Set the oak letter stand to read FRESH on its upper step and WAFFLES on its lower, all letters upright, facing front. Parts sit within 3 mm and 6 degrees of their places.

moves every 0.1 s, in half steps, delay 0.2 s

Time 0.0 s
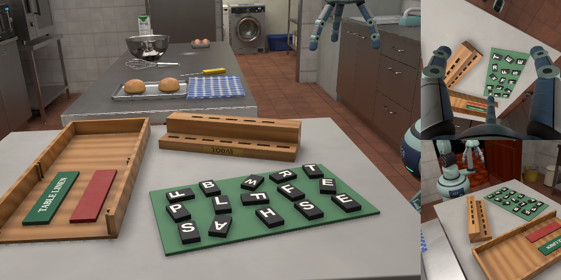C522 R576540500500600500490500401142t500418647i571541647m429541647e655463532

hold
R500502500
Re498488500
R500502500e496476498
Re495466495
Re493462495
Re491462495
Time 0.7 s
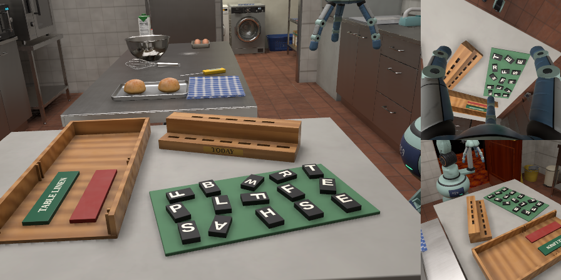C522 R576540500500600500490500401142t500418647i571541647m429541647e655459531

R502500500e491464495
Re493470495
R500498500e494478497
hold
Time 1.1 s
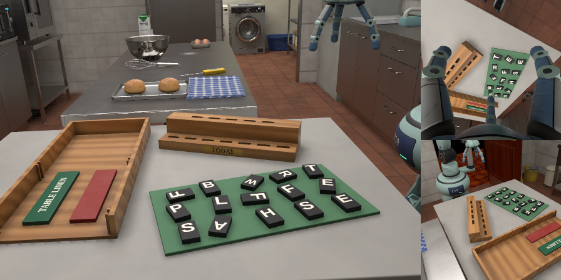C522 R576540500500600500490500401142t500418647i571541647m429541647e653451530

hold
hold
hold
hold
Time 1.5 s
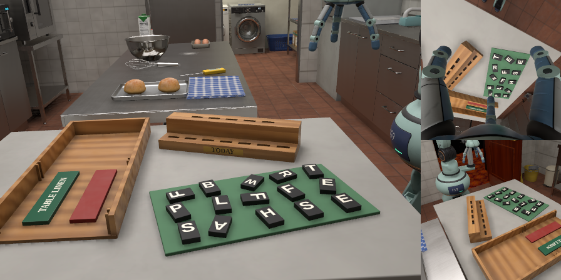C522 R576540500500600500490500401142t500418647i571541647m429541647e653450530

R478518497502506496500t500502500i498499500m502499500
R458540495507514493500t500512500i490494500m510494500
R435562492513524490500i490494500m510494500
R421574488520532488500t500510499i491495499m509495499
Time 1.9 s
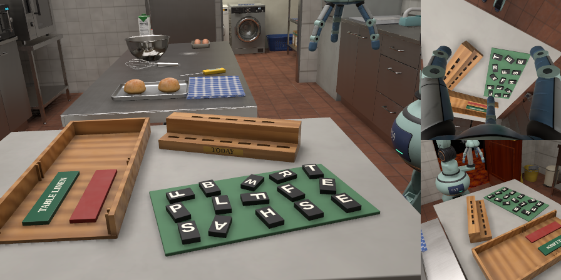C522 R575541500501600500488501401142t500419647i570541647m430540647e650450529

R413584485524540485500t500507499i491495499m509495499
R407588484528546485500t500506500i490495500m510495500
R405590484532546488500t500505500i489494500m511494500
R409588485532542490500t500506500i489494500m511494500
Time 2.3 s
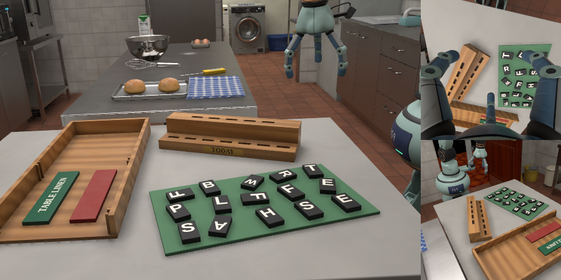C522 R556559497515598515463519409114t500434646i556532646m444532646e615462515

R419580486527534493500t500507500i490494500m510494500
R431568489523526495500t500508500i490494500m510494500
R449550492514518498500t500509500i490494500m510494500
R465536494510512501500t500509500i490494500m510494500
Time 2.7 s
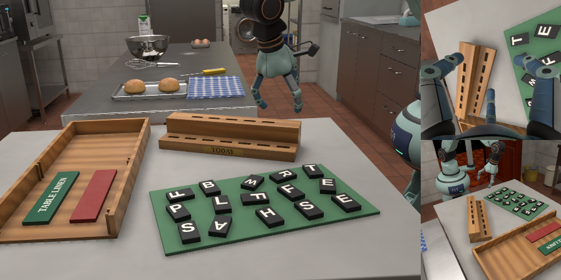C522 R540575495528592528443539428093t500440646i545526646m455526647e595480506

R482516498t500509500i490494500m510494500
Rt500512500i495497500m505497500
R500500500t500512500i496497500m504497500
Rt500512500i497498500m503498500
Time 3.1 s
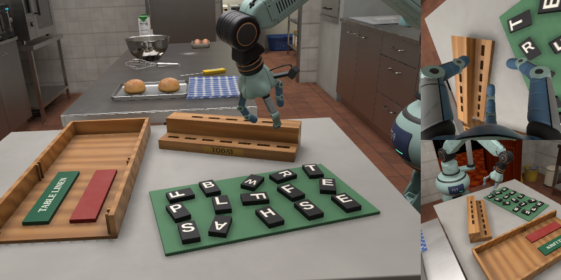C522 R532583494532589532437546437067t500451646i533519647m467519647e586493502

Rt500502500i495497499m505497499
Rt500510497i483490494m517490494
R500496500t500504499i496498499m504498499
R500484500500500498500t500512497i490494496m510494496
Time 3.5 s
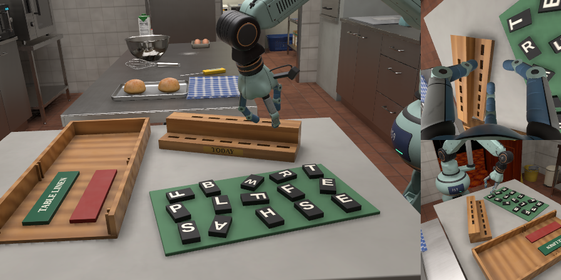C522 R532583494532589532437545437050t500464646i527515646m473515646e586492502

R500474500t500499502i508505503m492505503
R500480500
R500490500
R500496500
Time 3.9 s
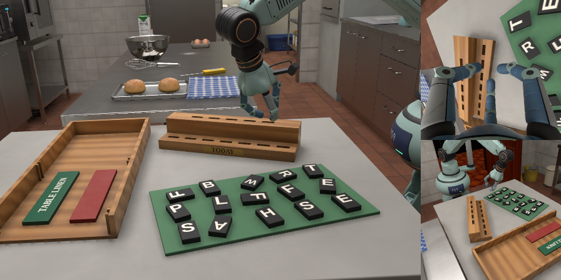C522 R532579494532589532437546437036t500471645i521512645m479512645e587491502

hold
hold
hold
B504502504
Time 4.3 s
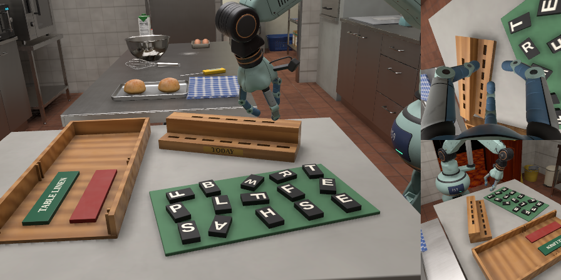C522 R532579494532589532437546437047t500468647i527516646m473516646e587491502

B514509514
B527517527
B537523537
B539523538
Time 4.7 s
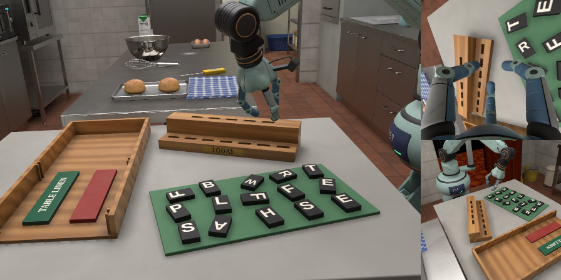C522 R530578489531589533439545435047t500468647i527516646m473516646e585491500

B531519531
B518511518
hold
hold
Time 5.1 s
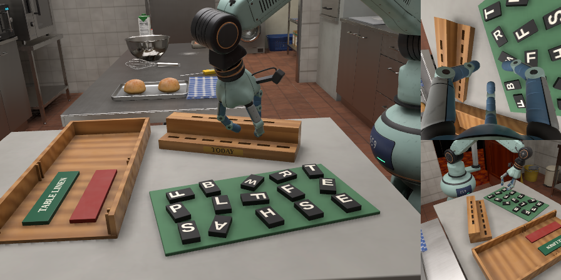C522 R517579466528589537446546429047t500468647i527516646m473516646e571491483

hold
R498500500
hold
hold
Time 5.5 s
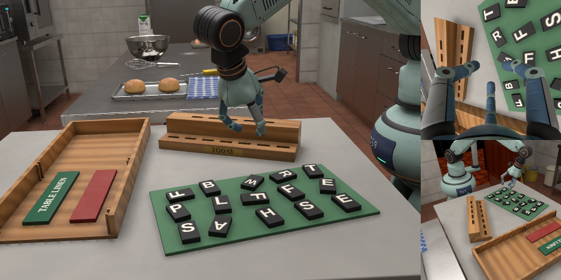C522 R518578467528589536446546429047t500468647i527516646m473516646e571491483

hold
R500520500
R500544500
R500568500
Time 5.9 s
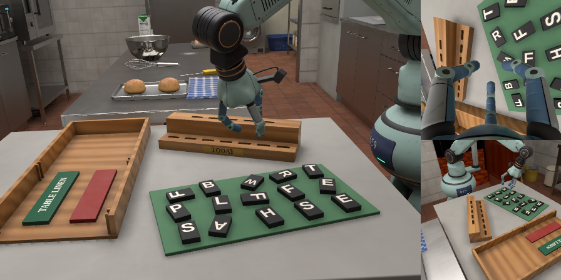C522 R518580467528589536446546429047t500468647i527516646m473516646e571492483

R500578500
R502580502
R502572502
R500554500498500502500
